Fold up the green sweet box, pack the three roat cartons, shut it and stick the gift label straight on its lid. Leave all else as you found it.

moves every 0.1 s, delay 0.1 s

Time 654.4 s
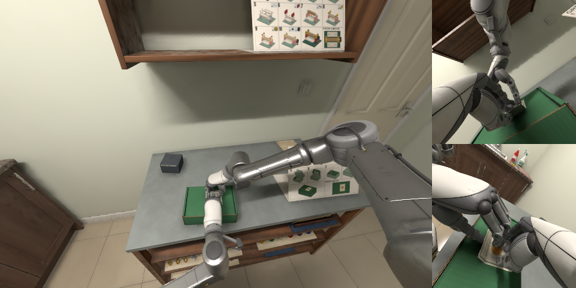C536 R500652356505600499401505512018t516536634i526572637m507568637r489565631e592554328 L498648344493571570507571430018t516467634i525433635m507434636r489433631e427647250

Ri499494499 Lt500498500
R502502499i499495499m500499500 Lt500499500
R502505498500501499500i500496499m500499499
R503509497499502498500
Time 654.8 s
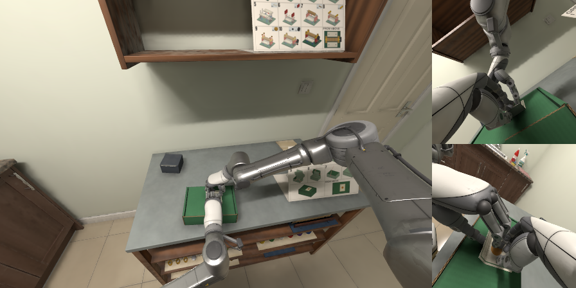C536 R499652356505600499401505513013t516536634i525565636m507566635r489565631e592555328 L498648344494571570507571430016t516466634i525433635m507434636r489433631e427647250

R503510496499502498500m500499500
hold
L501500500
hold
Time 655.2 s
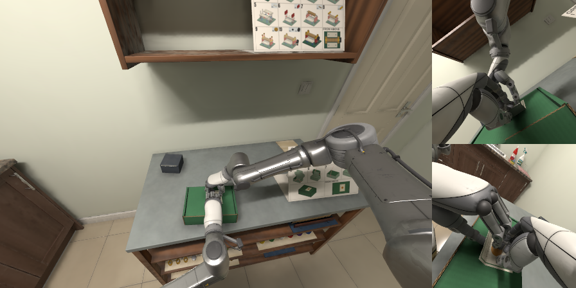C536 R499652356505600499401505514012t516536634i525564635m506565635r489565631e593556328 L498648344494571570507571430016t516466634i525433635m507434636r489433631e427647250

hold
L500500501
L500502503
Ri500501500 L500502502
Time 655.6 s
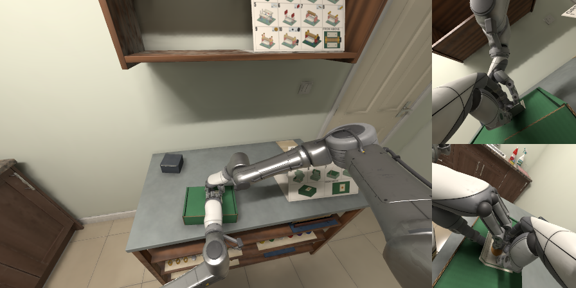C536 R499652356505600499401505514012t516536634i525564635m506565635r489565631e593556328 L498649345494571570507571430016t516466634i525433635m507434636r489433631e427647251

L500499499
L500496496
Ri501501501 L500495495
L501495495
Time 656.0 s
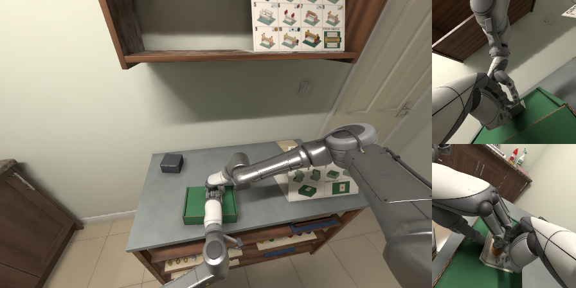C536 R499652356505600499401505514012t516536634i524564635m506564635r489565631e593556328 L498648344494571570507571430016t516466634i525433635m507434636r489433631e427647250

Ri501501501m500501502 L501496495
L501496496
Ri501502501 L500495496
L500495496
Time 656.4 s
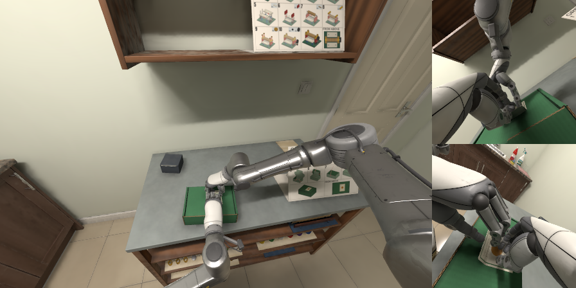C536 R499652356505600499401505514012t516536634i525564635m506564635r489565631e593556328 L498646342494571570507571430016t516466634i525433635m507434636r489433631e428647249

L501495495
Rm500502502
Ri501503501
hold
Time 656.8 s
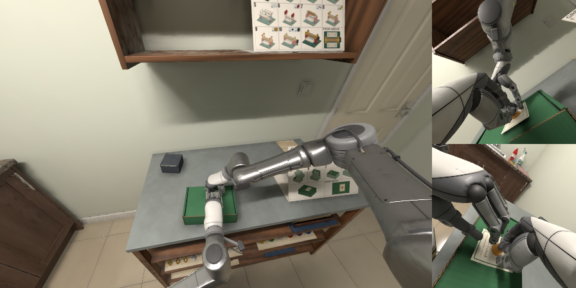C536 R499652356505600499401505514012t516536634i525564635m506564635r489565631e593556328 L499645341494571570507571430016t516466634i525433635m507434636r489433631e428647249

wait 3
L501500500
Ri501504501
Rm500502502
hold
hold
R504500497 L491497491500501500500t499503500i500497500m500496499r500497500
